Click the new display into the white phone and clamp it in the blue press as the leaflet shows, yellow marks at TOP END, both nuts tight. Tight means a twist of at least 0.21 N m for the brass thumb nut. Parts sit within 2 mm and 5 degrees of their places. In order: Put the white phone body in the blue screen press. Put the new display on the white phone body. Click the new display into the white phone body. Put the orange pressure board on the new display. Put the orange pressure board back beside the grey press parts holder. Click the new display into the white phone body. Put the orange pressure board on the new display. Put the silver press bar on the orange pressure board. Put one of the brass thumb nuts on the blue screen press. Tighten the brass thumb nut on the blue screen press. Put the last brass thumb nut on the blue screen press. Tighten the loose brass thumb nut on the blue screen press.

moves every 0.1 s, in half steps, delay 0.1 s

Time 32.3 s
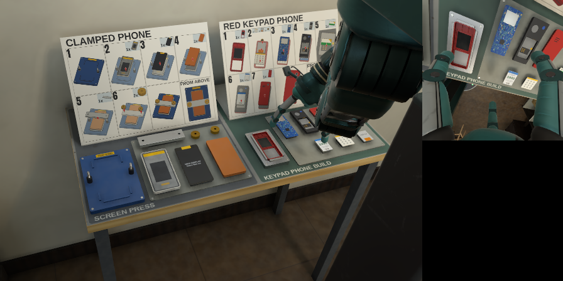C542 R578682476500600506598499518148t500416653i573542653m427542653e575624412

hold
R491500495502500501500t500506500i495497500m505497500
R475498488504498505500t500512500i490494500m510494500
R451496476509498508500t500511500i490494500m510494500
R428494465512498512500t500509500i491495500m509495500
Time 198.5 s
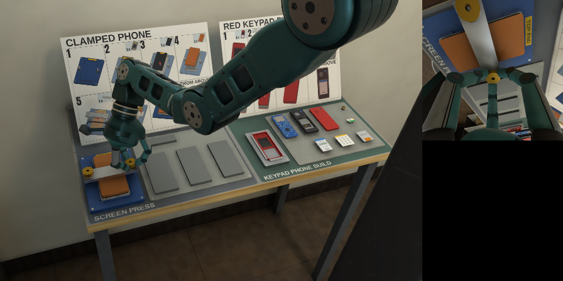C542 R462693438505600507552492585022t500482651i517510653m483510652e510617402

R491498499500626504500i484493492m515494492
R493496500501626503500i484493492m516494492
R495496501501622503500i484493492m515494492
R496498502502618504500i484493492m515494492
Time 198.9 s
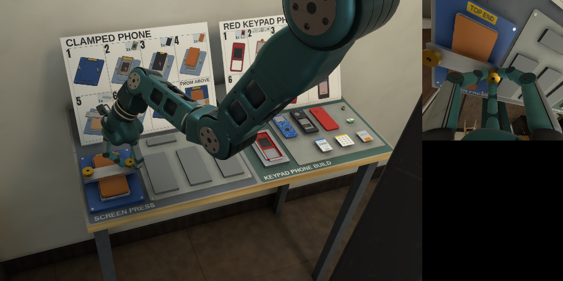C542 R462693439509600499600492503022t500482651i517510653m483510652e519625392

R497498501502604504500i484494492m515494493
R500498500502576504500i484494492m515495493
R501498498503546502500i484494492m515495493
R499500497502522501500i484494492m515495493
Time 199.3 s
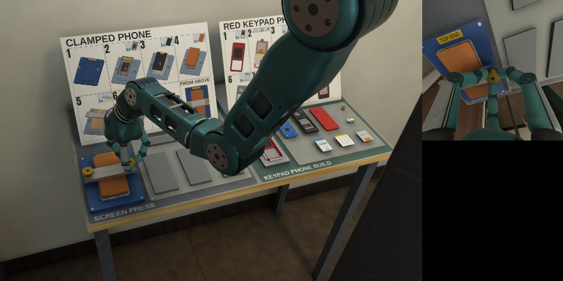C542 R462693439506600496586493449022t500481652i517510652m483510652e521627386

Ri484494492m515495493
Ri484494493m515495493
Ri484494493m515495493
R499498497500498500500t500504498i491497496m509497496
R498498499500494500500t500501500i499500500m501500500
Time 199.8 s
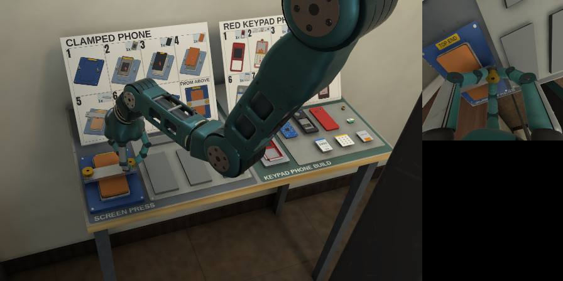C542 R462693439506600497584493446022t500481652i517510653m483510652e521628386

R498498499500486500500t500499500i501500500m499500500
R498498499500474500500t500498500i501501500m499501500
R497498498500454500500i501501499m498501499
R496496500500428500500t500497500i501501499m497501500
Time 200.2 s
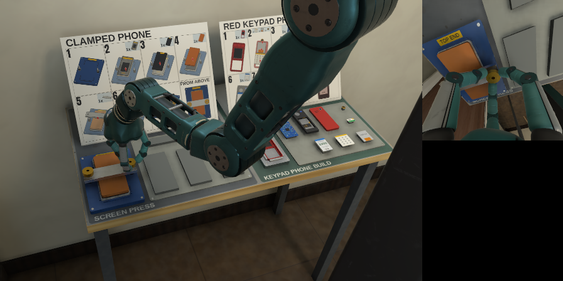C542 R462693438506600497589493454026t500479652i519511653m482511652e521627387

R494496499500406500500t500497500i502501499m497502500
R495496497500390500500t500498500
R498498496498380499500
R500498496498376499500
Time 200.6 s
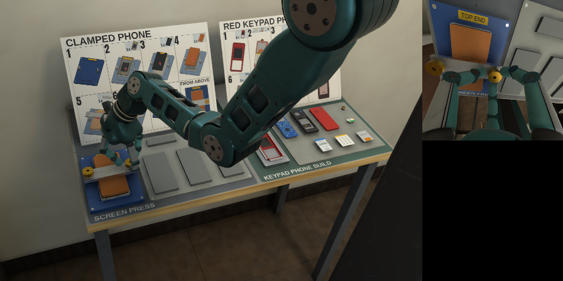C542 R461692438507600503597493525032t500476652i522513652m479512652e517624394

R502498497500376500500
R505500499500376500500t500499500i501501500
R505500499498376499500m499500500
R505498499498376499500t500498500
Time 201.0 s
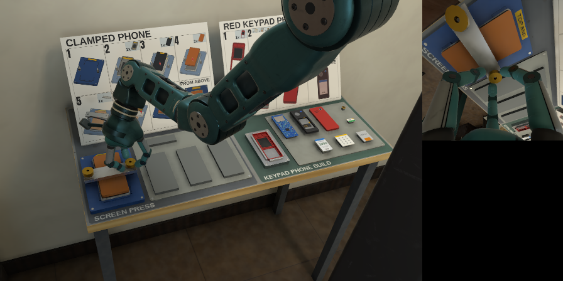C542 R461692437502600507541492591033t500476652i522513652m479512652e509617402

R507498500498376499500
R506500501501378498500
R505500503501378498500
R504500505501376498500
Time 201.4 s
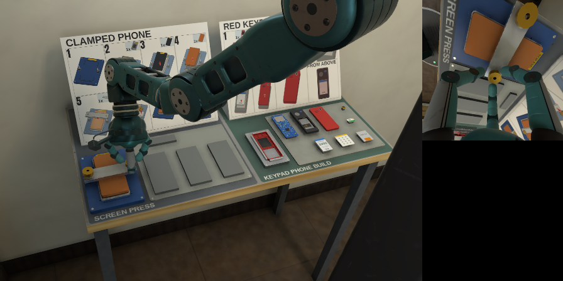C542 R462692437496600506457492590035t500474652i523513652m478513652e501610406

R504500505501376498500
R503500506503376499500t500500501
R501500505503376499500
R500500507503376499500
